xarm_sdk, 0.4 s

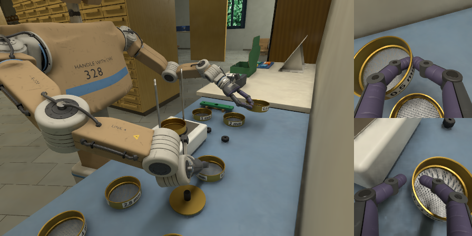R 481 -117 32, -2 82 -57, 99 8 8, 18, tips 0 -18 146, 0 17 146. L 651 231 109, 78 -36 -52, -47 -88 -9, 0, tips 0 5 145, 0 -7 146. Base. Camera 617 -617 461, -31 84 -44, 95 32 -6
right.set_servo_cartesian([481.1, -117.1, 32.3, 171.8, -54.9, 101.4])
right.set_gripper_position(123)
right.move_thumb(0.0, -17.8, 145.9)
right.move_index(0.0, 17.0, 146.5)
left.set_servo_cartesian([651.3, 231.1, 109.3, -170.4, -58.5, -36.2])
left.set_gripper_position(0)
left.move_thumb(0.0, 5.4, 144.6)
left.move_index(0.0, -6.5, 145.8)
base.move(0.0, 0.0, 0.0)

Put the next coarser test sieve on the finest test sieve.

right.set_servo_cartesian([481.9, -117.1, 23.2, 171.6, -54.7, 101.4])
right.set_gripper_position(110)
right.move_thumb(0.0, -15.3, 145.9)
right.move_index(0.0, 14.5, 146.4)
left.set_servo_cartesian([651.1, 231.1, 109.6, -170.3, -58.5, -36.3])
left.move_thumb(0.0, -20.1, 127.8)
left.move_index(0.0, 32.4, 116.9)
base.move(0.0, -0.2, 0.0)
